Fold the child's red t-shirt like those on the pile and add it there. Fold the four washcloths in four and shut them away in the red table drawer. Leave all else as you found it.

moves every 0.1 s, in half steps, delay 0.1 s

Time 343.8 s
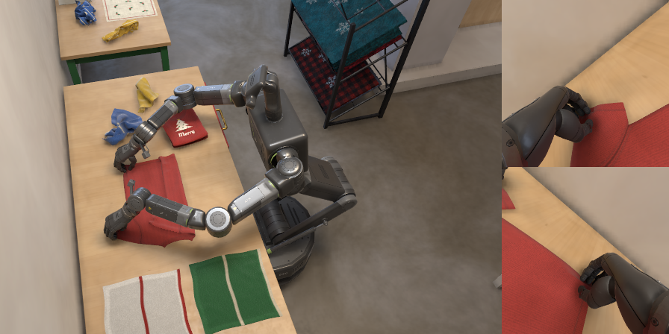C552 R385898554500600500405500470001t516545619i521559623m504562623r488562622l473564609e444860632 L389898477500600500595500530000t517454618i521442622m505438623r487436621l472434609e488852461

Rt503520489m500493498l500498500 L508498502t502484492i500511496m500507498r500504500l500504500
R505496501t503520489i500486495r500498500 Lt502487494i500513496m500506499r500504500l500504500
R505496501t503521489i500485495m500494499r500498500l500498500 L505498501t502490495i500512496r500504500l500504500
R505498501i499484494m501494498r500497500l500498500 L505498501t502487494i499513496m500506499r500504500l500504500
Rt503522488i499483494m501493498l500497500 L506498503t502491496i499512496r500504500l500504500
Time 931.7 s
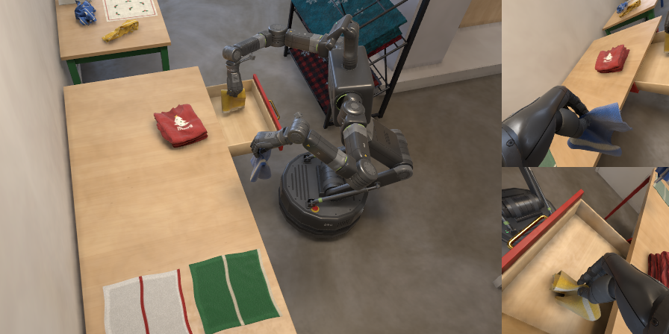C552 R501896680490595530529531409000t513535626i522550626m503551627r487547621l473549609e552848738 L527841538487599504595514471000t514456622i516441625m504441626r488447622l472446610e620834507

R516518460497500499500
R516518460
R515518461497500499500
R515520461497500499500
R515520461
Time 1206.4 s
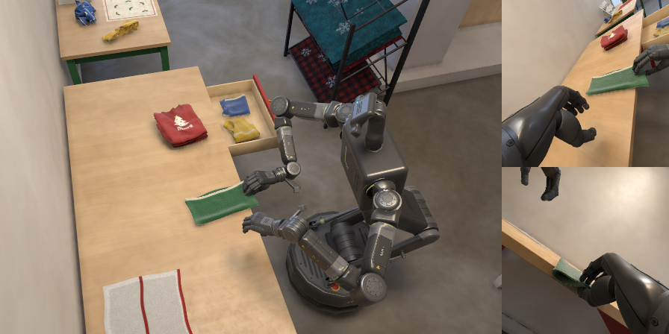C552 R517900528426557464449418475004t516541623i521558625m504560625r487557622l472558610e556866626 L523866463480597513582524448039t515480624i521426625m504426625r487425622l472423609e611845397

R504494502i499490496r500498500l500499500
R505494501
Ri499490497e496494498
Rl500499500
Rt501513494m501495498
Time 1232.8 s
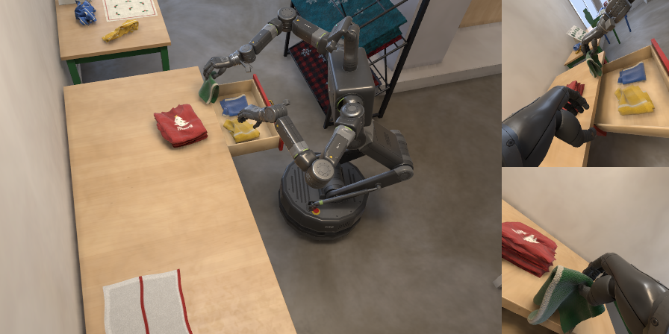C552 R467871678444581482423441475003t516541622i521560626m504559625r487554622l473556609e563833753 L517866601485598514572521433039t515480624i521426625m504426625r487425622l472423609e583844514

hold
hold
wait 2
R516504504502500496500
R532510511504500491500
R551518516504502484500
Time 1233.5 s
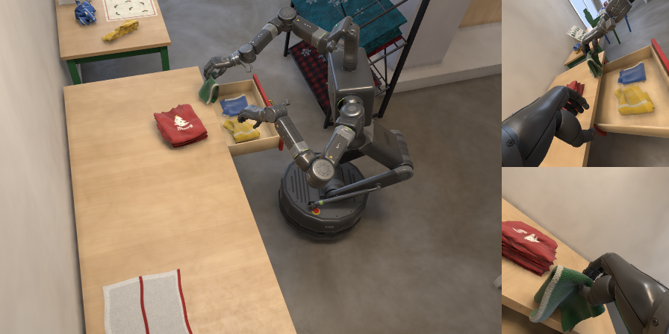C552 R469872678446582482422443474003t516541622i521560626m504559625r487554622l473556609e563833753 L517866601485598514572521433039t515480624i521426625m504426625r487425622l472423609e583844514

R562526519506502478500
R568530521507500477500
R566530522509500476500e525472520
R563528521508500474500
R560526520508502474500
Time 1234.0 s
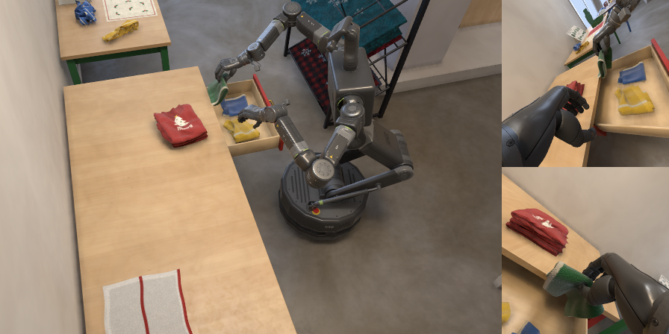C552 R486880684463592488412461472004t517541623i521560625m504559625r487554622l473556609e571827759 L517866601485598514572521433039t515480624i521426625m504426625r487425622l472423609e584844514

R559526519508502474500
R558526520508502474500
R557524518507500477500
R557524518505500481500
R559524521506500483500
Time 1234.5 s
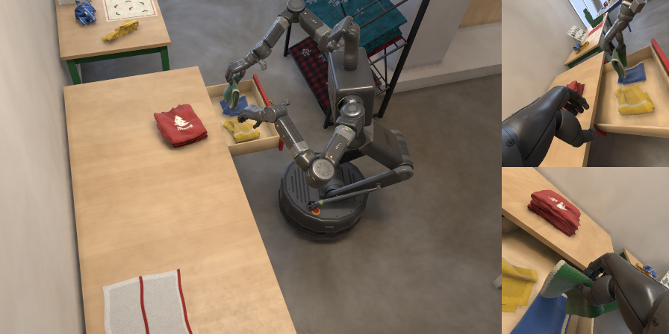C552 R500887689482598494406481471004t517541623i521560625m504559625r487554622l473556609e575825763 L517866601485598514572521433039t515480624i521426625m504426625r487425622l472423609e583844514

R559524521505500485500e522498515
R558524520505500485500e521498513
R553522515504500484500e519500512
R542518513504500484500e515496510
R532522511504500484500
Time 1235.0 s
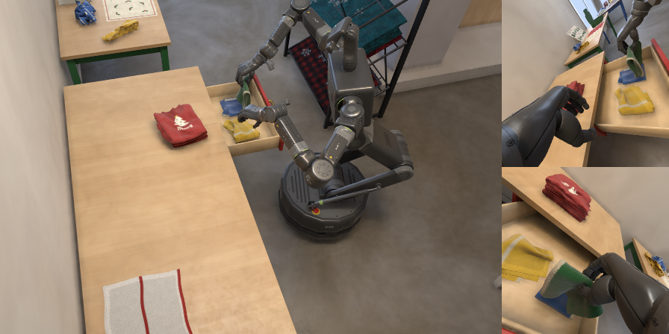C552 R513892693493600498405493471004t517540623i521559625m504559625r487554622l473556609e580825766 L517866601485598514572521433039t515480624i521426625m504426625r487425622l472423609e583845514

R515518505504500486500
R499520498504500486500
R480516493505500488500
R470516488505500488500
R461514485505500488500
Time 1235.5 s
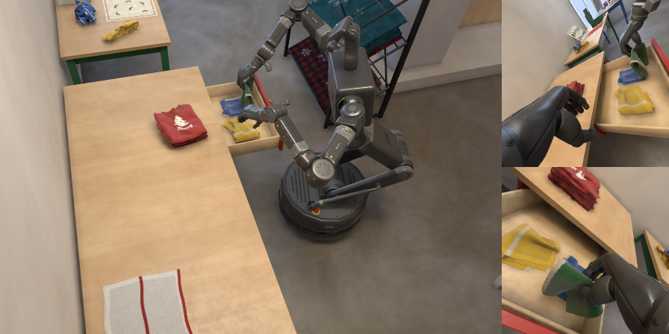C552 R513897694505600501404505471004t517540623i521559625m504559625r487554622l473556609e578825764 L517866601485598514572521433039t515480624i521426625m504426625r487425622l472423609e583844514

R461514485505500488500
R462514487505500488500
R467516487503500489500
R468516489503500489500e463496464
R471516489503500489500
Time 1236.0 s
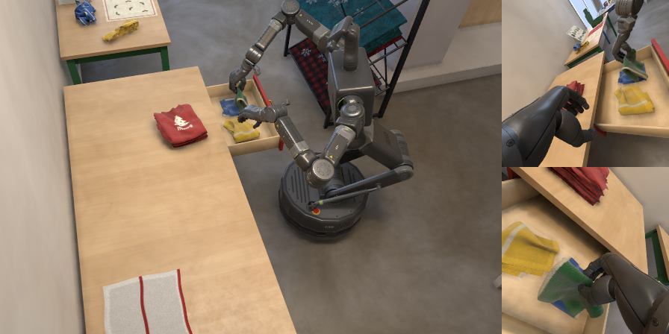C552 R504902690516599505406517471004t517540623i521559625m504559625r487554622l473556609e565824754 L517866601485598514572521433039t515480624i521426625m504426625r487425622l472423609e583844514

R471516489504500491500
R472518488504500491500l500499500
R473518490504500491500
R474520492503500489500t501517493
R475520494503500489500
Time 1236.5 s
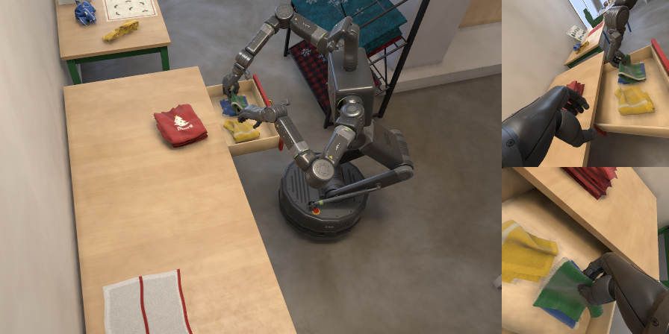C552 R498907688524597508408526472004t517540623i521559625m504559625r487554622l473555609e559825747 L517866601485598514572521433039t515480624i521426625m504426625r487425622l472423609e583844514

R480522493503500489500
R480520493504500491500
R483522494504500491500
R483522494504500491500
R483524494503500489500
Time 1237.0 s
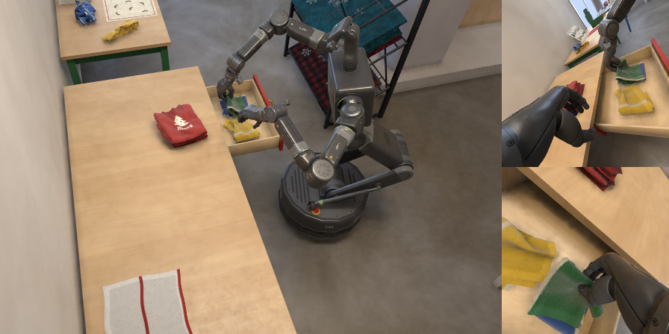C552 R492912686533594510410535472004t517540623i521559625m504559625r487554622l473555609e553829739 L517866601485598514572521433039t515480624i521426625m504426625r487425622l472423609e583844514

R483522494503500489500
R485522495504500491500
R491518496503500494500e485514470
R495514499501500495500e489510477
R498506501
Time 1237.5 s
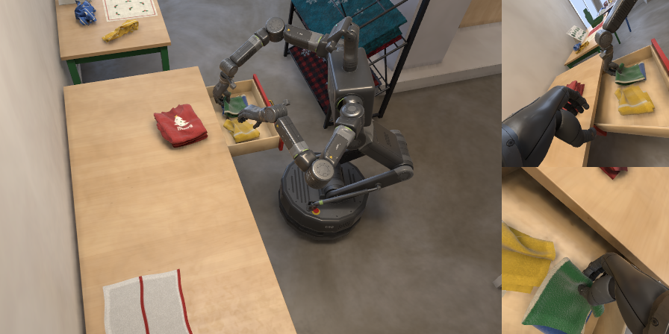C552 R489918685541590513414543473004t517540623i521559625m504559625r487554622l473555609e548834731 L517866601485598514572521433039t515480624i521426625m504426625r487425622l472423609e583844514

hold
hold
hold
R498500501500502500500
R493504500499504503500
R493506500499506503500
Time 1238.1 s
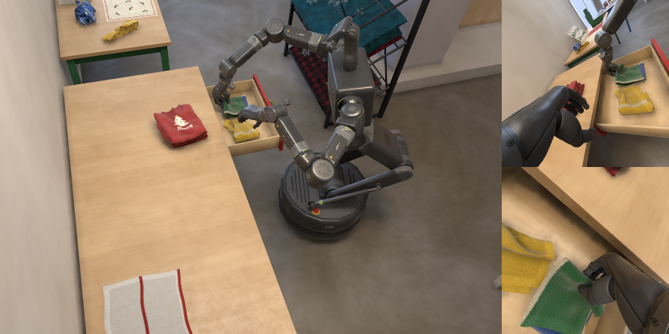C552 R488919685541590512413543475004t516540623i521559625m504559625r487554622l473555609e547835729 L517866601485598514572521433039t515480624i521426625m504426625r487425622l472423609e583844514

R493506500499506503500
R493506500499506503500
R493504500499508503500
R491504501499508503500
R493504500499506503500
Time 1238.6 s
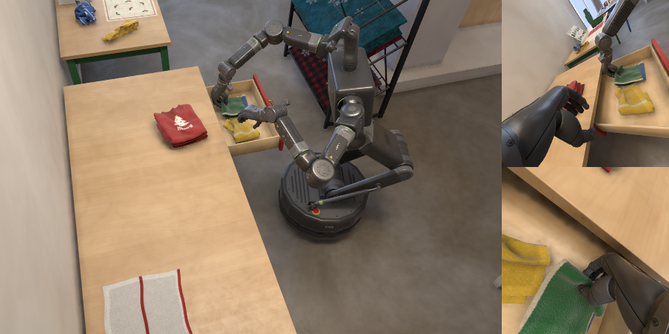C552 R486921684540591509411541480004t516540623i521559625m504559625r487554622l473555609e547836728 L517866601485598514572521433039t515480624i521426625m504426625r487425622l472423609e583844514

hold
R500500500
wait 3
R500498500499500503500t501515494
R497496499i499490496
R497496499499500505500t500510496i499492497m500496499r500501500l500502500
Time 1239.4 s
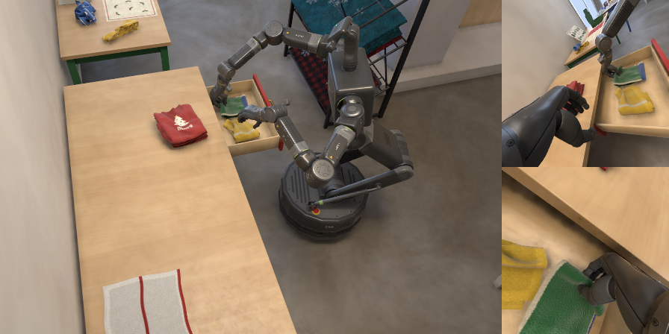C552 R485922684539592509411540480004t516540623i521559625m504559625r487554622l473555609e547837728 L517866601485598514572521433039t515480624i521426625m504426625r487425622l472423609e583844514

R497496499500500507500t499500500i499498499m501500500r500505500l500506500
R498496501500500507500t499492501i500503500m500503500r500508500l499509500
R496496500499500505500t499492501i500502500l500507500
R496496500499500505500t499489501i500506500m500506500r500507500l500507500
R496496500499500505500t500494500i500503500m500503500r500503500l500503500
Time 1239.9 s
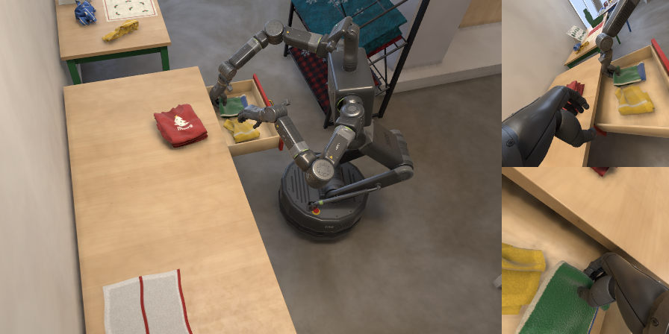C552 R483921684535593508409536480012t515534624i521561625m504561625r487561622l472563609e547836729 L517866601485598514572521433039t515480624i521426625m504426625r487425622l472423609e583844514

R497494499499500505500t500494500i500506500m500506500r500506500l500506500
R497494499499500505500t500498500i500502500m500502500r500503500l500503500
R497494499499500505500t500495500i500505500m500506500r500506500l500506500
R496496500499502505500t500497500i500503500m500503500r500503500l500503500
R496496500498502508500t500494500i500506500m500506500r500506500l500506500
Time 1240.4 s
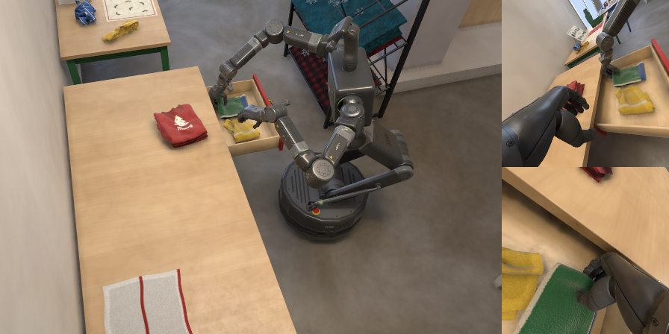C552 R482921683531595507407531480026t515526624i521567625m504568625r487568622l473570609e547836730 L517866601485598514572521433039t515480624i521426625m504426625r487425622l472423609e583844514

R496494500498500508500t500497500i500503500m500502500r500503500l500502500
R496492500498498508500t500495500i500505500m500506500r500505500l500505500
R494490497499498510500t500497500i500502500r500502500l500502500
R491488496497498511500t500495500i500504500m500508500r500504500l500505500
R491484496495498512500t500497500l500502500e503486505
